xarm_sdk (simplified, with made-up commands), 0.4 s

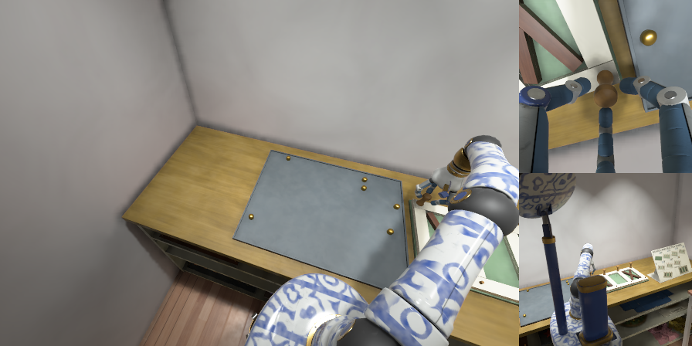R 644 -274 86, 0 1 -100, 76 65 1, 39, tips 0 -28 146, 23 14 146, -24 14 146. Base. Camera 12 176 776, 60 21 -78, 33 -94 0
arm.set_servo_cartesian([643.9, -274.4, 86.3, 179.4, -0.5, 130.3])
arm.set_gripper_position(233)
arm.move_thumb(0.0, -27.7, 146.0)
arm.move_index(23.5, 13.7, 146.1)
arm.move_middle(-23.6, 14.0, 146.4)
base.move(0.0, 0.0, 0.0)

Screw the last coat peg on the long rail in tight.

arm.set_servo_cartesian([643.4, -274.3, 86.6, 179.1, -0.1, 170.9])
arm.set_gripper_position(57)
arm.move_thumb(0.0, -15.9, 146.0)
arm.move_index(13.2, 7.7, 146.1)
arm.move_middle(-13.3, 7.9, 146.4)
base.move(0.0, 0.1, 0.0)
